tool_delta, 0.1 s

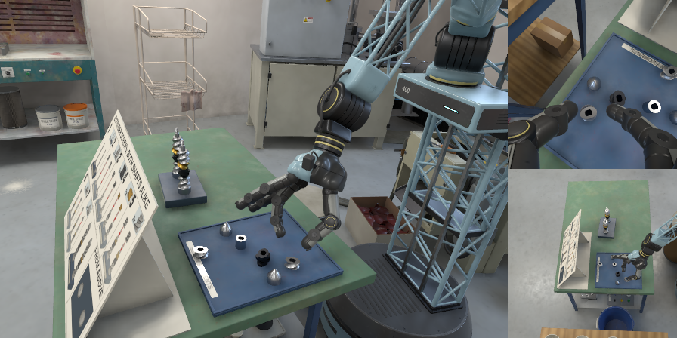R 112 441 581, -31 83 -45, -83 -1 56, 38, tips 0 -32 175, 30 125 157, 0 30 178, -30 125 157. Camera 532, 3 46 89, 100 -6 0

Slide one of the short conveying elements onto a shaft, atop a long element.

R495498507500500500501t500500500i500501500m500500500r500500499
